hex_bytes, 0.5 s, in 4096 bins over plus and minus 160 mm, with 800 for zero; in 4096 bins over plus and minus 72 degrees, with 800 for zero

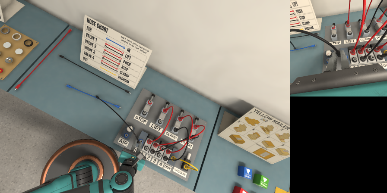R 95 787 5, 32 66 68, 92 -6 -38, 14. Base. Camera 961, 16 94 31, 99 -17 0

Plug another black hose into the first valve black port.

659ADC927814814832FFF800800800
